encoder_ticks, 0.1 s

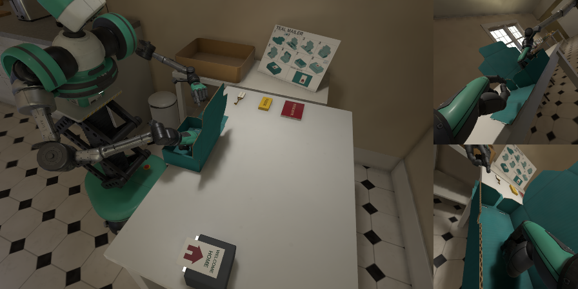R joints 53 33 -52 93 68 -52 -24, 553 -24 765, 9 15 -98, 45 88 17, 0, tips 21 44 80, 17 49 125, 6 43 74, -10 40 66, -22 39 60. L joints -17 54 9 112 131 -35 -87, 457 249 794, 44 -48 -76, -51 57 -65, 0, tips 33 -78 95, 29 -110 121, 6 -40 64, -10 -37 59, -22 -38 54. Torso joints 187. Base. Camera 924 -643 1476, -28 67 -69, 92 39 1
2651,2429,1451,3108,2823,1455,1778,0,21,44,80,17,49,125,6,43,74,-10,40,66,-22,39,60,1850,2660,2152,3324,3541,1652,1062,0,33,-78,95,29,-110,121,6,-40,64,-10,-37,59,-22,-38,54,187,0,0,2048

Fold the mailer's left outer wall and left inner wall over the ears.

2650,2427,1447,3100,2823,1451,1773,0,22,45,81,18,44,123,6,43,74,-10,40,67,-22,39,60,1792,2564,2198,3297,3564,1595,961,0,33,-78,95,29,-110,121,6,-41,64,-10,-38,58,-22,-37,55,187,0,0,2048
